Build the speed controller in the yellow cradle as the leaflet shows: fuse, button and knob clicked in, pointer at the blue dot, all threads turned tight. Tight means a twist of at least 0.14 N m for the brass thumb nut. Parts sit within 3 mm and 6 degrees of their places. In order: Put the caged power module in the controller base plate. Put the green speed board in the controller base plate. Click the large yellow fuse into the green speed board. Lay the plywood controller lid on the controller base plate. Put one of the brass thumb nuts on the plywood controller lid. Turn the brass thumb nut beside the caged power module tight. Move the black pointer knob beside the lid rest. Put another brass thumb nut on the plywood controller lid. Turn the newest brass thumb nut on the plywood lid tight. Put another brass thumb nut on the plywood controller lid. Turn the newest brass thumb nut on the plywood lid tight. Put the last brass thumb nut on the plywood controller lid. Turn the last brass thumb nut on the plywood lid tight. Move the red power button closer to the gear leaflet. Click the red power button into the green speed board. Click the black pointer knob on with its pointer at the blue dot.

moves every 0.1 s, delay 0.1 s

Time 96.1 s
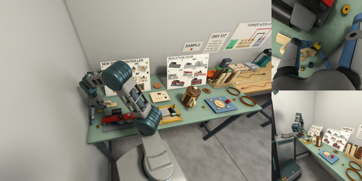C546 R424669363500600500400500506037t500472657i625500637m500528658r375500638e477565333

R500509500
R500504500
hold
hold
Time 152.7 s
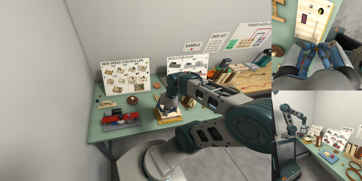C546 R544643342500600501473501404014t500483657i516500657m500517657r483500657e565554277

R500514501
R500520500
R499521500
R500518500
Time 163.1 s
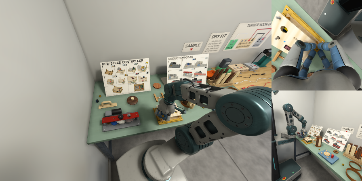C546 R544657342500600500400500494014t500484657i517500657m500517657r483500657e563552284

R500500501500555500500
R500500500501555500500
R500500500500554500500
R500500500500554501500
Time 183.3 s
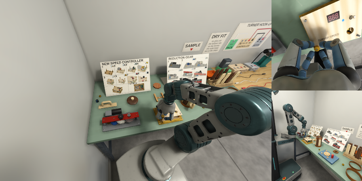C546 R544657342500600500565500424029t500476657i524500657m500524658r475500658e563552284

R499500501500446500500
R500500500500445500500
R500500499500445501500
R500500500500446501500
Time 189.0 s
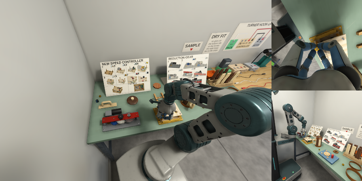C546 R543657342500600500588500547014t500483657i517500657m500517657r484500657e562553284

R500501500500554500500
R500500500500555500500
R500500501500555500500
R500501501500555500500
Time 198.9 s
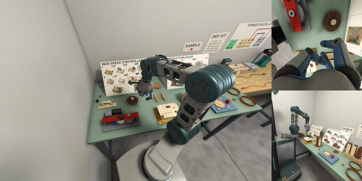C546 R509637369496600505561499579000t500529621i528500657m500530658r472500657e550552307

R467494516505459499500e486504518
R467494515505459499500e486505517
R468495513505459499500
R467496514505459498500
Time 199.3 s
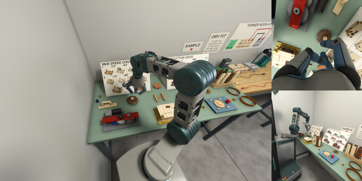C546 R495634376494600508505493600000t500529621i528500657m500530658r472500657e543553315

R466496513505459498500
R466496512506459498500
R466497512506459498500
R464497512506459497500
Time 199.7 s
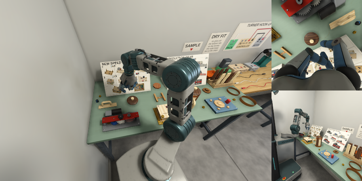C546 R480633382491599511447486584000t500529621i528500657m500530658r472500657e535555321

R462497511507459496500
R460497510507459496500
R457497510507459496500
R452498510507460496500
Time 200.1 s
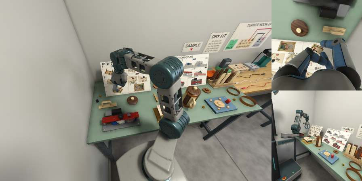C546 R464632386490599513408485537000t500529621i528500657m500530658r472500657e524557328

R446498508507462496500
R439498504506470497500e457515513
R437501502504480498500
R444514507501490502500
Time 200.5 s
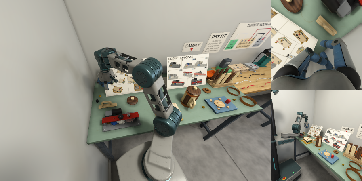C546 R440631389487598516401489488000t500529621i528500657m500530658r472500657e508562334

R454528513497496506500
R466540508492497512500
R472546497488496517500
R478543491487497517500
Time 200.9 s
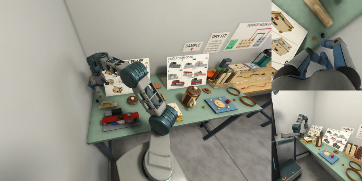C546 R421644392477597507404478480000t500529621i528500657m500530658r472500657e494571343

R483536491489497515500
R488526494492498512500
R493516496494499508500
R497508498496500504500
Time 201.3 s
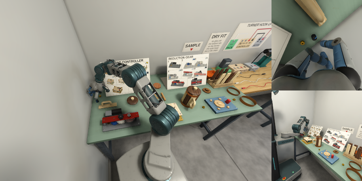C546 R413657388459591493411459481000t500529621i528500657m500530658r472500657e494578351

R500503500498500502500
R501500500
hold
hold
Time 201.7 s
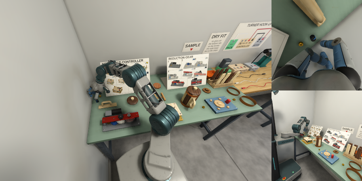C546 R413658388457590491412456481000t500529621i528500657m500530658r472500657e494580353

R500506499500501500500
R500512498500503500500
R500517498
R500519499500502500500
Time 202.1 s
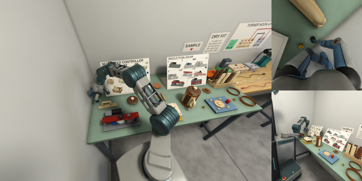C546 R413662388457590492412456484000t500529621i528500657m500530658r472500657e494580353

R500520500
R500519500
R500515500
R501511500
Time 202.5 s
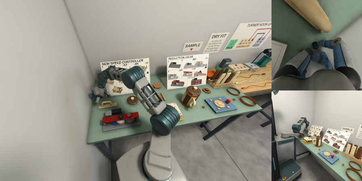C546 R413670388457590492411456485000t500529621i528500657m500530658r472500657e493583353

R501506500
hold
R500500500
hold
Ri498500501r502500501
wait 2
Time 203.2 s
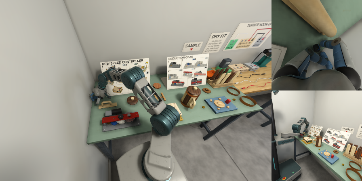C546 R413672388457590492411456485000t500529621i528500658m500530658r473500658e492584354

Ri498500500r502500500
Ri498500500r502500500
Ri498500500r502500500
Ri498500500r502500500
Ri498500500r502500500
Ri498500500r502500500
Ri497500500r503500500
hold
Ri497500500r503500500
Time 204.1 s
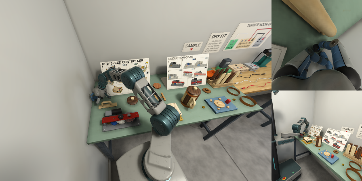C546 R413672388457590492411456485000t500529621i522500658m500530658r478500658e492584354

hold
Ri497500500r503500500
hold
hold
Ri497500500r503500500
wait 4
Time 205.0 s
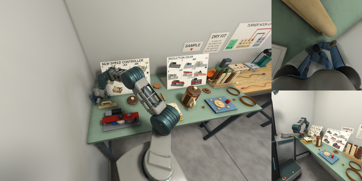C546 R413672388457590492411456485000t500529621i520500660m500530658r481500660e492584354

hold
hold
Ri497500500r503500500
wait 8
R500497500
R500493500
R499489500e502499499
R499486500
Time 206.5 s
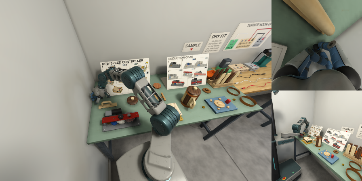C546 R413670388457590492411456485000t500529621i520500660m500530658r481500660e493583353

R500485500
R500486499
R500488500
R500491500
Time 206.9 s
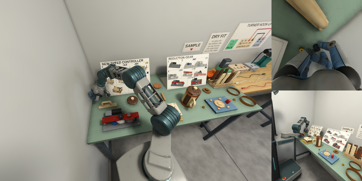C546 R413665387457590493411456485000t500529621i520500660m500530658r481500660e494582353

R500494500
hold
hold
hold
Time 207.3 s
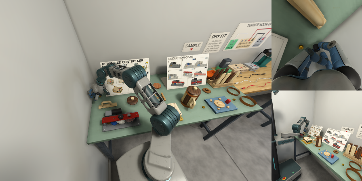C546 R413662387457590492411456485000t500529621i520500660m500530658r481500660e494581352

R500493500
R501485501501500499500
R507477503504501496500
R513472505507502492500
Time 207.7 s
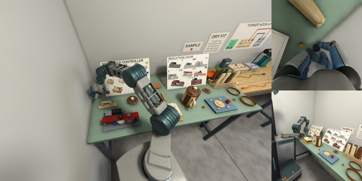C546 R414658388458591494411458484000t500529621i520500660m500530658r481500660e495579352

R519464507510504487500
R522458507512505484500
R525455504512505484500
R528457500511504486500
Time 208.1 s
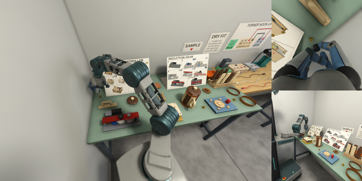C546 R422642391475596509404476485000t500529621i520500660m500530658r481500660e496571344

R536468495507503490500
R544483492503504495500
R552495495501510499500
R556501498500517501500e543489484
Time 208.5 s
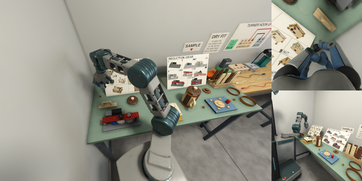C546 R439631390486597519401487489000t500529621i520500660m500530658r481500660e503563335

R554504496500523502500
R551505493501526503500
R546506490501527504500
R543506488501528505500
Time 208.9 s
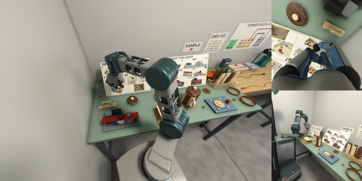C546 R461633388489596524404483523000t500529621i520500660m500530658r481500660e520558327

R540507487501528505500
R539508486502527505500
R537508485502527506500
R537509484502527507500
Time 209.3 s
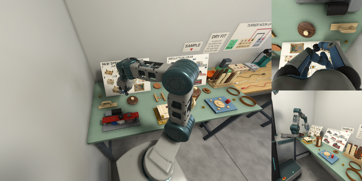C546 R478636382492595531423474558000t500529621i520500660m500530658r481500660e533555318

R537510482502527507500
R537512480502527507500
R538513478503527508500
R539515475503526508500
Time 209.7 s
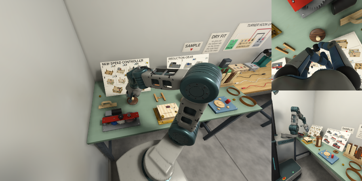C546 R494641375495593537455465582000t500529621i520500660m500530658r481500660e545553308

R540518471503525508500
R539522468502523508500e525500472
R536524467502517506500e521501473
R531524467501511504500e515500474
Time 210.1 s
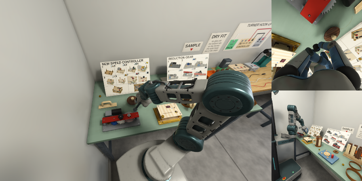C546 R511649363498590543490457590000t500529621i520500660m500530658r481500660e556552297

R523522472500505502500e507500476
R516519476e500500480
R509516485e496500489
R503513494e493501498
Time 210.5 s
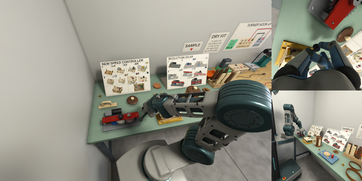C546 R520658352499590544497456590000t500529621i520500660m500530658r481500660e560552287

R500508500
hold
hold
hold
hold
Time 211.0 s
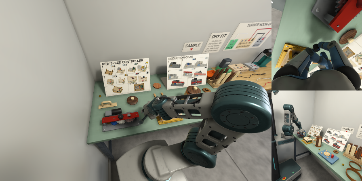C546 R520660351499590544497456590000t500529621i520500660m500530658r481500660e558552287

R500493500
R500485500
R500477500
R500472500
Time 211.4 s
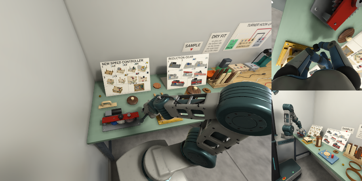C546 R520656351499590544497456590000t500529621i520500660m500530658r481500660e560552285

R500465500
R500460500
R500457500e515501487
R500456501e515502494
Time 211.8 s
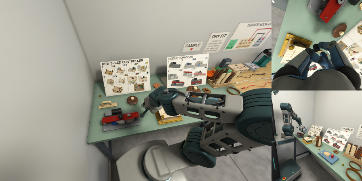C546 R520641351498590544497456590000t500529621i520500660m500530658r481500660e568552280

R500456501e515503502
R499456501
R499457501
R499458500e501500510
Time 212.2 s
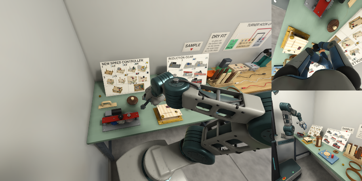C546 R520622351498590544497456590000t500529621i520500660m500530658r481500660e574553278

R500464501e502501520
R500470501e500501529
R499478501e497501528
R498485500e494500522
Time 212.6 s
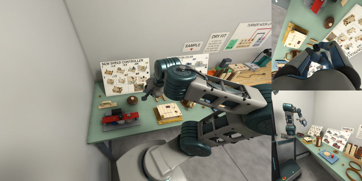C546 R521607351498590544497456590000t500529621i520500660m500530658r481500660e576554285

R499493500e494499513
Re496499506
R500500501
hold
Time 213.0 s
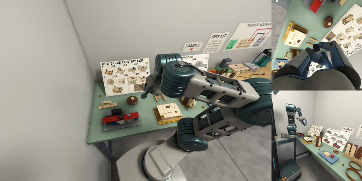C546 R520605351498590543497456590000t500529621i520500660m500530658r481500660e575554291

hold
R500500500500500502500
R500500500500499505500
R501500500499499507500
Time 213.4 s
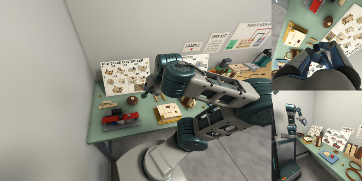C546 R520605351497590544498456590000t500529621i520500660m500530658r481500660e575554291

R502500500497498509500
R502499501496497511500
R502499502494497513500
R502500502493497512500e509538511
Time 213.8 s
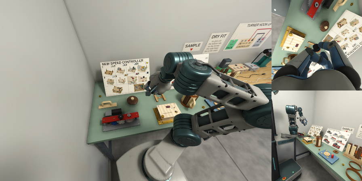C546 R521604351483590539501460592000t500529621i520500660m500530658r481500660e584559292

R500500502493498509500e489535518
R498500500495498506500e482520523
R497500498497499502500e489505521
hold
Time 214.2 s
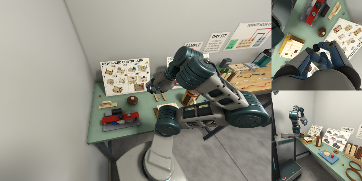C546 R520604351469590531502468595000t500529621i520500660m500530658r481500660e584573298

hold
R500501500
hold
R501500500
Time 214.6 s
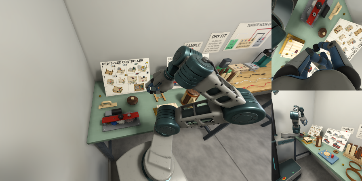C546 R520604351470591530502469595000t500529621i520500660m500530658r481500660e583573301

R501499502502501499500
R501499502504502498500e514495474
R503500499506502498500e518490465
R501500497507502498500e516485466
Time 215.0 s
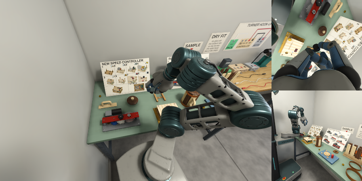C546 R521604351473590534503465594000t500529621i520500660m500530658r481500660e585571296

R499500497508502499500
R499500497510503501500
R499500497512503502500
R500500498513503503500
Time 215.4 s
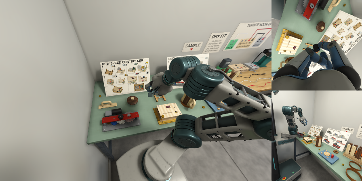C546 R521605351477586546506454588000t500529621i520500660m500530658r481500660e590563284

R500499498509501509500
R502499499503498515500
R503500501498495517500
R501500502495493517500
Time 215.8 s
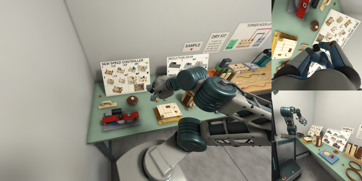C546 R521604351465576554514447584000t500529621i520500660m500530658r481500660e599568281

R500500501493493516500
R501501502491493514500
R501501501489493511500
R500500501489493508500
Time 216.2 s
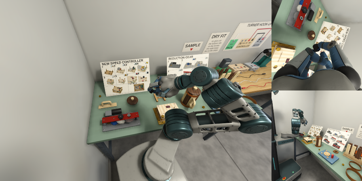C546 R521604351442571541515460590000t500529621i520500660m500530658r481500660e607593301

R499500501490494505500
R500500500491496503500e492502537
R500500499495498501500
hold
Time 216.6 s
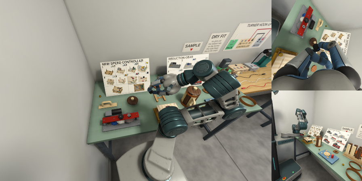C546 R520605351433570526510474596000t500529621i520500660m500530658r481500660e604601320

hold
hold
hold
hold
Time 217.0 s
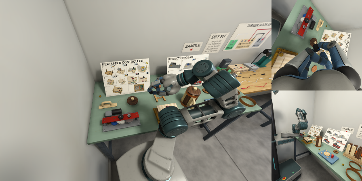C546 R520605350434570526510474596000t500529621i520500660m500530658r481500660e604601321

R500499499504504499500
R500500499508506499500
R501501498508505501500e516505474
R500501500506501504500e517508498
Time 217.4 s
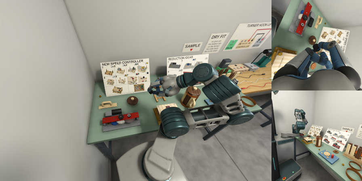C546 R521605351436569535515467593000t500529621i520500660m500530658r481500660e606600314

R500500501503499505500e514507513
hold
R500499499500499501500
hold
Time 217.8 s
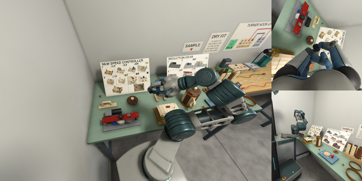C546 R520604351433564537517464592000t500529621i520500660m500530658r481500660e611602315

hold
hold
R500501502501501499500
R501501504502503497500
R501502506503505495500e497490485
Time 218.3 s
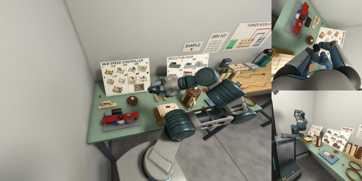C546 R521604351433565537516464592000t500529621i520500660m500530658r481500660e611602315

R502502507503506494500e495489480
R503503510504507492500e492485476
R505503512504508491500e489481474
R506503513505509490500e488477472
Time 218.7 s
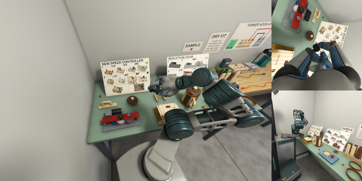C546 R522605354443568546520458588000t500529621i520500660m500530658r481500660e609596307

R506503514505509489500e486473474
R507504514504509488500
R508504515504509488500
R509504516504509487500
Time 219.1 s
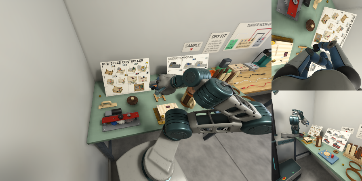C546 R525607360461573556524449583000t500529621i520500660m500530658r481500660e603585297

R509505516503508487500
R509506517502508487500
R510506519501508487500
R513508520499509487500e464483493
